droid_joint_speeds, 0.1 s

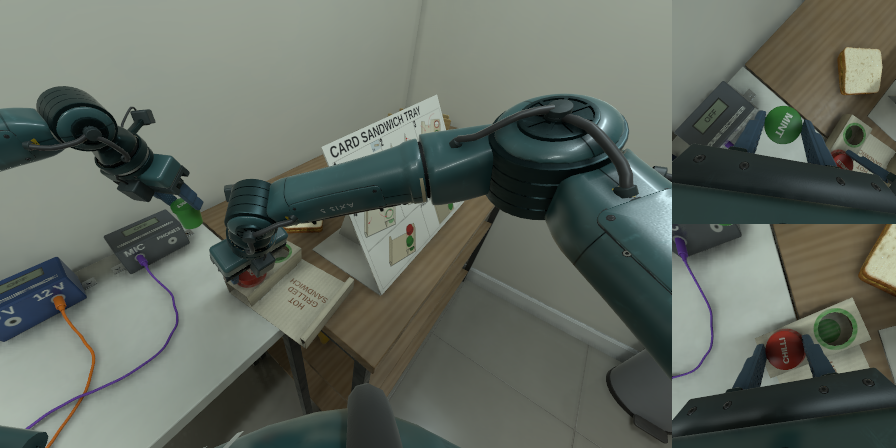R joints 102 -12 -109 83 -95 52 49, 424 208 59, 28 34 -90, 77 -63 0, 50. L joints 107 72 -101 108 -96 70 30, 507 352 145, 44 -5 -90, -12 -99 0, 50. Torso joints 357. Base. Head 6 40. Camera 114 9 444, 76 8 -64, 10 -99 0

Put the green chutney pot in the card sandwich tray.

[-0.01, 0.00, -0.01, 0.01, -0.02, -0.02, 0.01, 0.34, 0.00, 0.00, 0.00, 0.00, 0.00, 0.00, 0.00, 0.58, -0.001, 0.000, 0.000, 0.00, 0.00, 0.00]
